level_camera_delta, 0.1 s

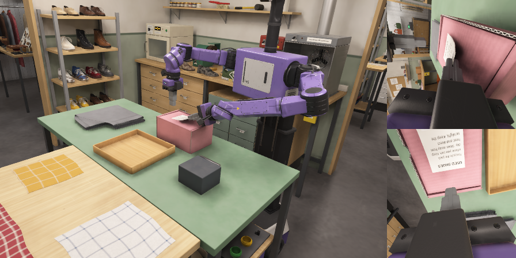R -84 429 1272, 0 100 0, -69 0 -73, 0. L 13 466 1181, -66 42 62, 30 91 -29, 0. Base. Camera 607, 2 41 91, 100 -5 0

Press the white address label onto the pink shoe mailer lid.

R501501500 L502506499500500500499 B500500500
